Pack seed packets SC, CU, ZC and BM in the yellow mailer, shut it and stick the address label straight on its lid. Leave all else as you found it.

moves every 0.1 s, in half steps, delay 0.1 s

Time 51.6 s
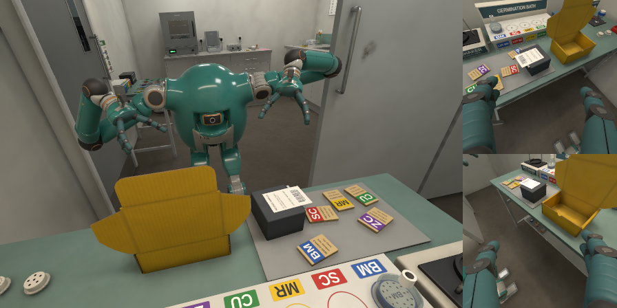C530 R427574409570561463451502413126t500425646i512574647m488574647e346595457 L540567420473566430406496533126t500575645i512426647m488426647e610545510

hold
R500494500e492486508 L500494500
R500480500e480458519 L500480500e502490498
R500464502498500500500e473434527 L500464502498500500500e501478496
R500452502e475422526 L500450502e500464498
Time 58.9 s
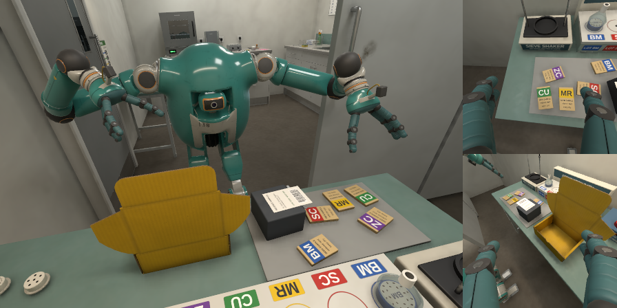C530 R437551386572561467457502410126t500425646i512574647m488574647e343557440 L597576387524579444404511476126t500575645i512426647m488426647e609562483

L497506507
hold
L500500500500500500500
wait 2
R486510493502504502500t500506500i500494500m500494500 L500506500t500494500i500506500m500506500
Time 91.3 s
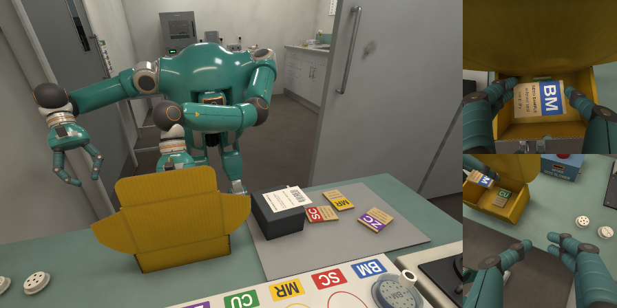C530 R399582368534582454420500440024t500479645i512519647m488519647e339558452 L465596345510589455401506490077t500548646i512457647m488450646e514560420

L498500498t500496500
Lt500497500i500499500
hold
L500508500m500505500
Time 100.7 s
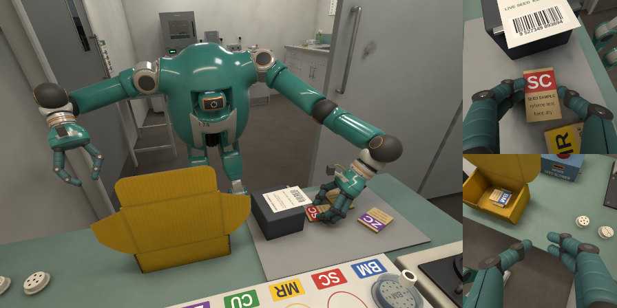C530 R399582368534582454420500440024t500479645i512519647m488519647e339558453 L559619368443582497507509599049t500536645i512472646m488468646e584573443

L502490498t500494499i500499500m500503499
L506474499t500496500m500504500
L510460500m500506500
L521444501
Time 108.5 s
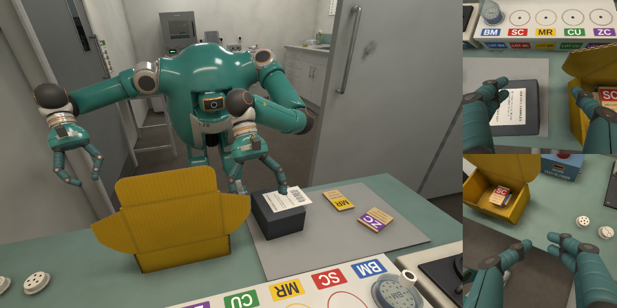C530 R399582368534582454420500440024t500479645i512519647m488519647e339558453 L515590354518582446402508479101t500560646i512442647m488441646e558574428

L609506510500492500500
L609508510500492500500
L609510510500490500500e563500543
L609512510500490500500e561496546
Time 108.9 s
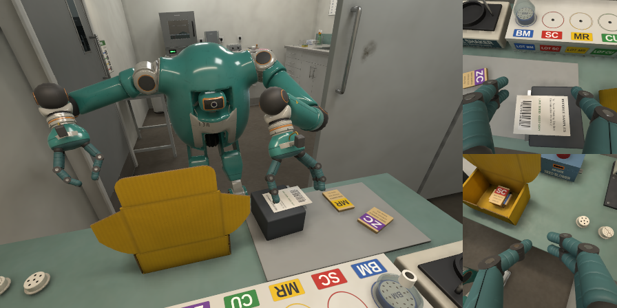C530 R399582368534582454420500440024t500479645i512519647m488519647e339558453 L539591356521582447404507474101t500560646i512442647m488441646e573576437

L607514511500492500500e556498547
L607516511500492500500e550500548
L607518511500492500500e545498547
L607518509500490500500e541496546
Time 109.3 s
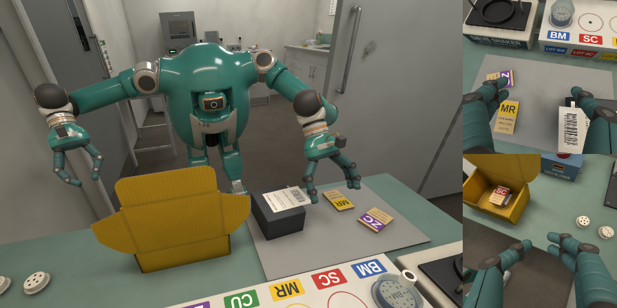C530 R399582368534582454420500440024t500479645i512519647m488519647e339558453 L563594359524582448406507467101t500560646i512442647m488441646e585576447

L607520509500490500500e537494545
L601518510500492500500
L582514508500494500500
L557510506
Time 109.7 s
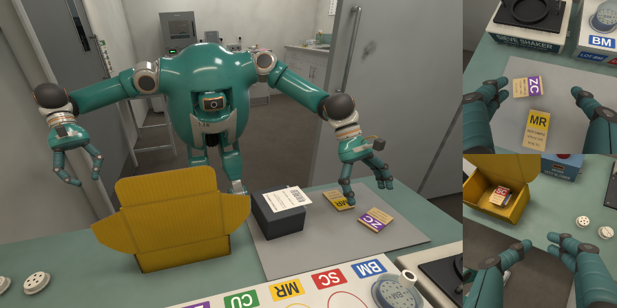C530 R399582368534582454420500440024t500479645i512519647m488519647e339558453 L588599361527583450408507461101t500560646i512442647m488441646e595574458

L530504504498498498500
hold
hold
hold
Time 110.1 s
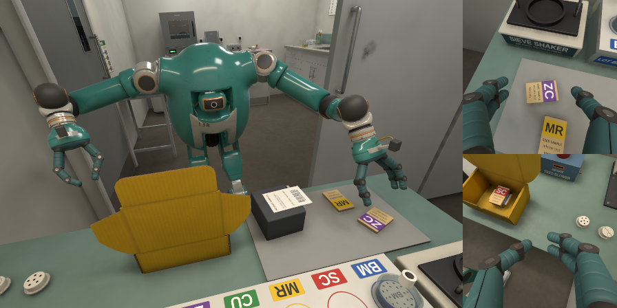C530 R399582368534582454420500440024t500479645i512519647m488519647e339558453 L594600362528582450409507459101t500560646i512442647m488441646e596574460

L498518498502498500500t500499500m500501500
L499538496502496500500
L501554494500496500500
L501560494500496500500
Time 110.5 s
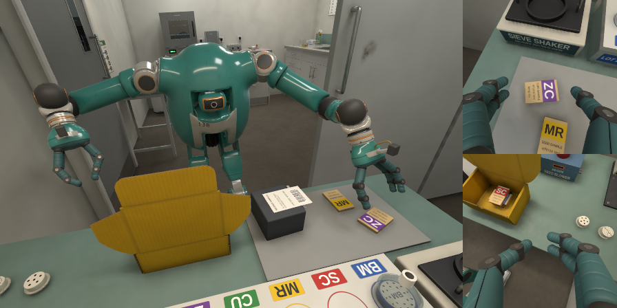C530 R399582368534582454420500440024t500479645i512519647m488519647e339558453 L594604361529582451409507458100t500559646i512442647m488442646e594576459

L501558494e491518504
L501546496
L502532498
L500526498t500496500i500504500m500504500
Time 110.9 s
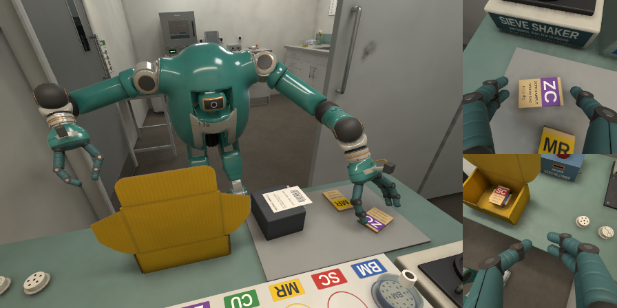C530 R399582368534582454420500440024t500479645i512519647m488519647e339558452 L594616360530582452410507457099t500559646i512442647m488442646e592581460

L500522500t500498500i500502500m500503500
L500518500t500494501i500504501m500505501
L502510500t500501500i500501500m500501500
L502508502t500498500i500503500m500504500
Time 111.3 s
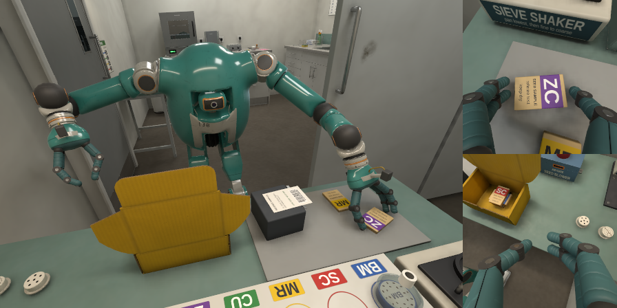C530 R399582368534582454420500440024t500479645i512519647m488519647e339558453 L594620360529582451410507457092t500555646i512445647m488446647e591582461

Lt500495500i500505500m500505500
Lt500493500i500505500m500506500
Lt500493500i500505500m500507500
Lt500492500i500504500m500507500
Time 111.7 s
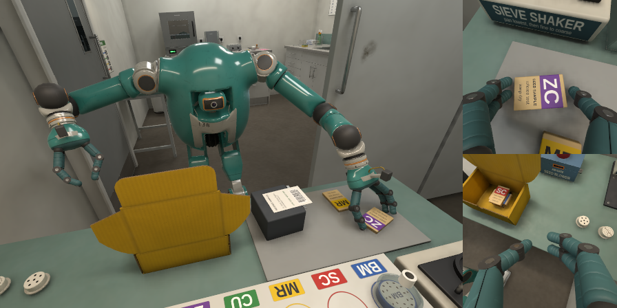C530 R398582368534582454420500440024t500479645i512519647m488519647e339558453 L594620360529582451410506457088t500554646i512450647m488447646e591582461

Li500503500m500507501
Lt500493501i500503500m500508501
Lt500493501i500503500
Lt500493500i500503500m500508500
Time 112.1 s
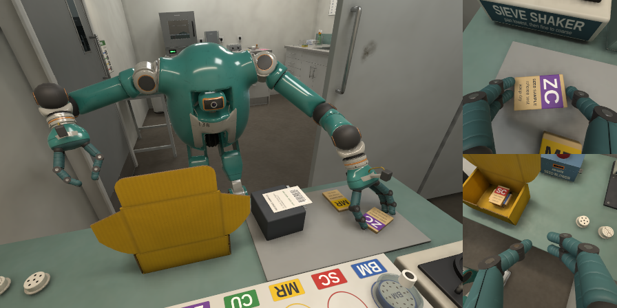C530 R398582368534582454420500440024t500479645i512519647m488519647e339558453 L594620360530582451410507457082t500551646i512453647m488449646e591582461

Li500503500m500508500
Lt500493500m500509500
L502506500
L502500500i500501500
L500492500
L500478500t500495500m500509500
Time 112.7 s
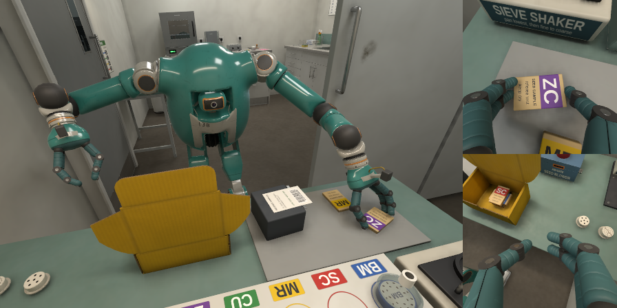C530 R399582368534582454420500440024t500479645i512519647m488519647e339558453 L594620360530582452410507457077t500548646i512457647m488451646e591582461

L500462502
L499444504m500508500
L495430505e515470493
L497434505e514470491
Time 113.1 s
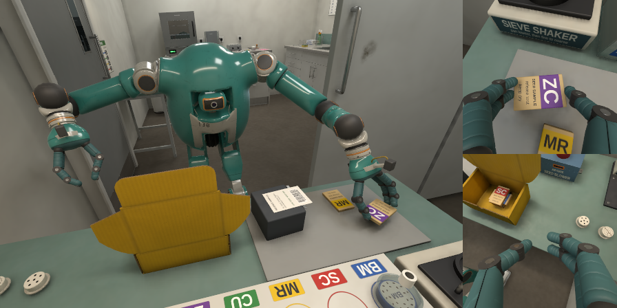C530 R399582368534582454420500440024t500479645i512519647m488519647e339558452 L594610360530582452410507457077t500548646i512457647m488451646e592579460

L499450504e509478494
L498474502
hold
hold
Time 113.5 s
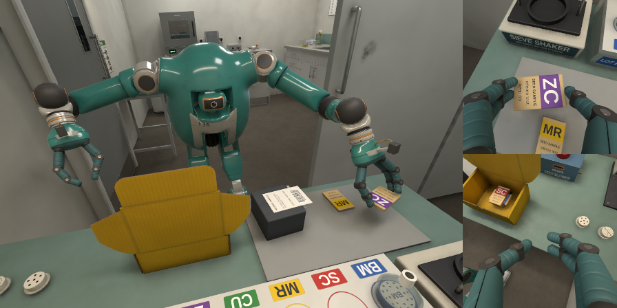C530 R399582368534582454420500440024t500479645i512519647m488519647e339558453 L594601361530582452410507457077t500548646i512457647m488451646e595574459

hold
L478496501
L453492502500504500500
L425486503500506500500
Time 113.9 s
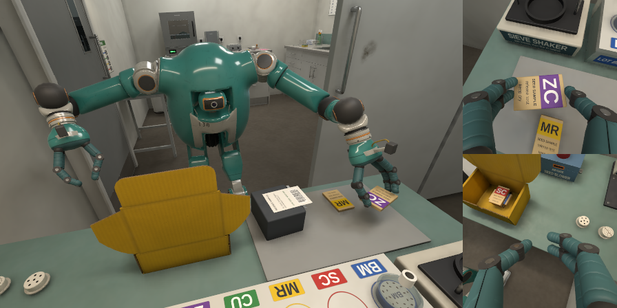C530 R399582368534582454420500440024t500479645i512519647m488519647e339558453 L589600361529582451410507458077t500548646i512457647m488451646e593575457

L403482505500508500500
L393480506498508500500e473508469
L391482506500508502500e469504464
L391482506500508502500e462504457
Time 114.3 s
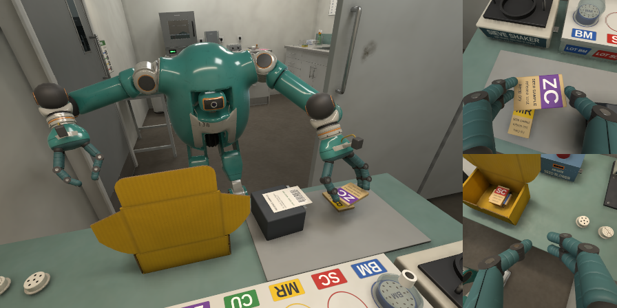C530 R399582368534582454420500440024t500479645i512519647m488519647e339558453 L569597363527582449408507462077t500548646i512457647m488451646e589577453

L390482504500508500500e455506455
L391484500500508500500e448504452
L391486498500508502500e444502451
L388490496500510502500e438502452
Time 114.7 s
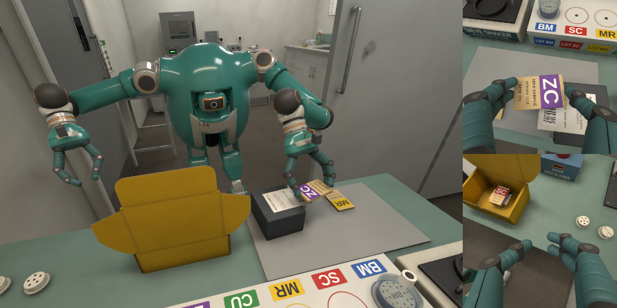C530 R399582368534582454420500440024t500479645i512519647m488519647e339558452 L545593363524582448406507468077t500548646i512457647m488451646e580578443

L390494492500510500500e434500453
L390494486500508500500e428494455
L392498483500508500500e425492457
L391500481500510502500e424490462
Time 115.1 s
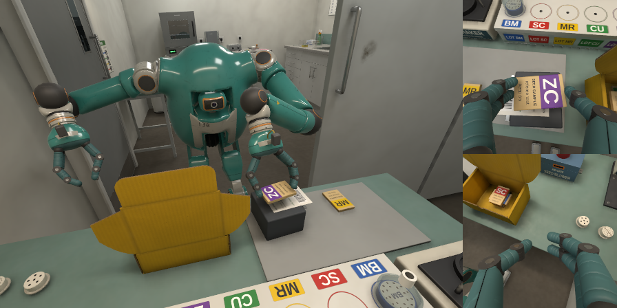C530 R399582368534582454420500440024t500479645i512519647m488519647e339558452 L521591361520582446404507474077t500548646i512457647m488451646e565578433

L390506477500510502500e423490466
L391506473500508500500e419486469
L393508473500508500500e418484473
L395508470498508500500e417480478
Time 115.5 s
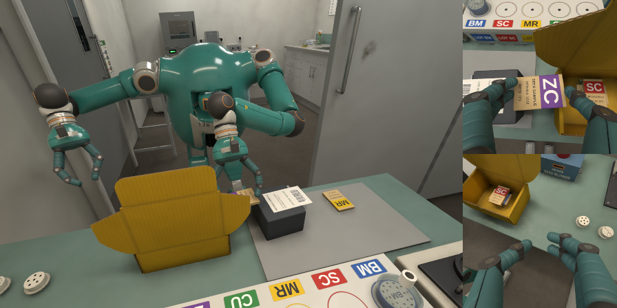C530 R399582368534582454420500441024t500479645i512519647m488519647e339558452 L497593356517582446402507480077t500548646i512457647m488451646e548575425

L395510470498508500500e416476482
L395510470500510502500e415472486
L400508473500510502500e416472492
L419506479e430474497
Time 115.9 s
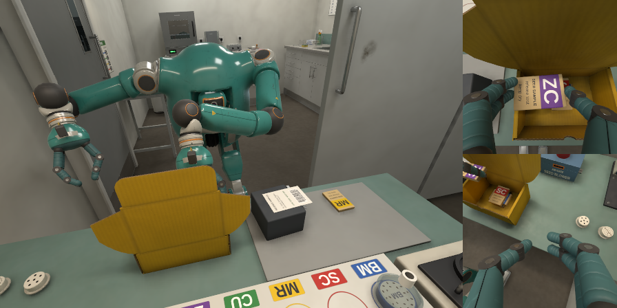C530 R399582368534582454420500441024t500479645i512519647m488519647e339558452 L471595349512582444401506487077t500548646i512457647m488451646e524568421

L443504484498504500500
L472502492
hold
hold
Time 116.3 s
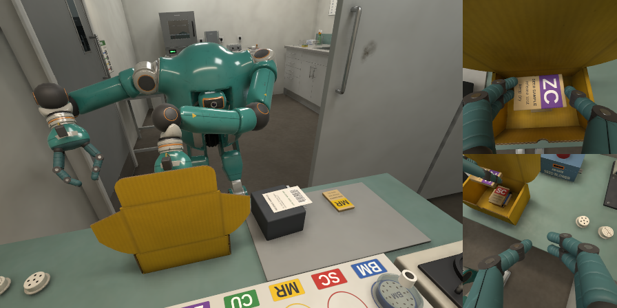C530 R399582368534582454420500440024t500479645i512519647m488519647e339558453 L464595347512582444401506489077t500548646i512457647m488451646e517565421

L502500500
L500504500
L500520500500502500500
L500538502
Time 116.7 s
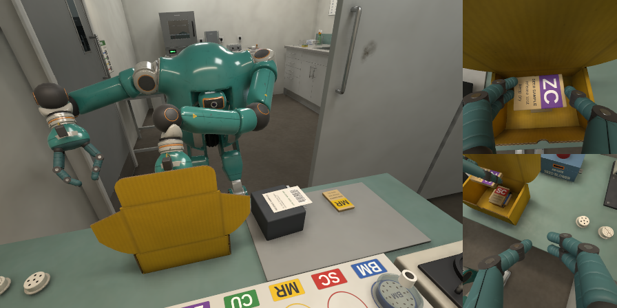C530 R399582368534582454420500440024t500479645i512519647m488519647e339558453 L464596347511582443401506489077t500548646i512457647m488451646e517565421

L500552502
L500558500
L500550500
L500536500
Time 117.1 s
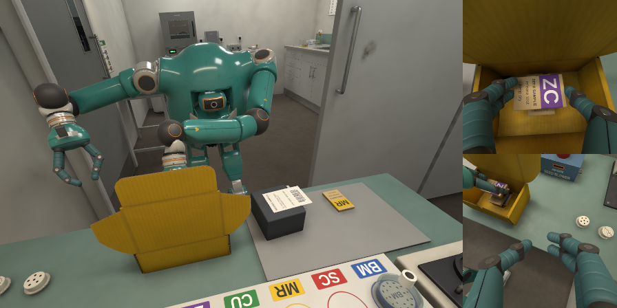C530 R399582368534582454420500440024t500479645i512519647m488519647e339558453 L464607347511582444401506490077t500548646i512457647m488451646e517571423

L500526500
L500520500t500497500m500506500
L500512500t500499500m500502500
Lt500501500i500499500m500499500
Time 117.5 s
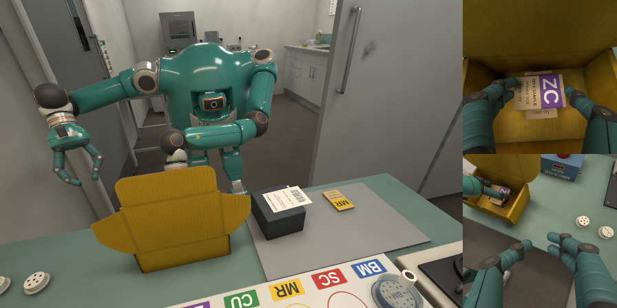C530 R399582368534582454420500440024t500479645i512519647m488519647e339558453 L464613347511582443401506490078t500549646i512457647m488451646e517574425

Lt500502500i500497500m500498500
Lt500503500i500496500m500497500
Lt500504500i500495500m500496500
Li500492500
